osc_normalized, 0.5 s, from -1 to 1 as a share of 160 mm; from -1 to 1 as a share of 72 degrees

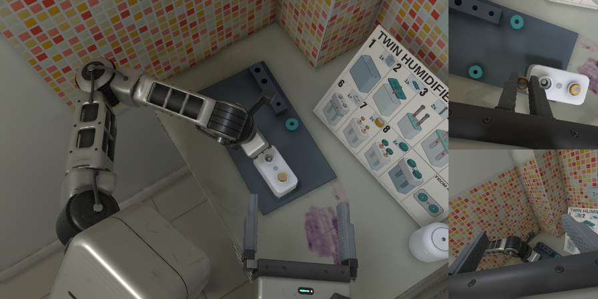R 363 80 544, 40 91 -10, 89 -41 -17, 110. L 417 322 172, 35 7 -93, 18 -98 0, 17. Base. Camera 258 -7 1108, 8 34 -94, 93 -36 -5

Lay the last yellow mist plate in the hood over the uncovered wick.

[0.000, 0.000, 0.000, 0.000, 0.000, 0.000, -1.00, 0.060, -0.212, -0.029, 0.000, 0.000, 0.000, 0.75, 0.000, 0.000, 0.000]
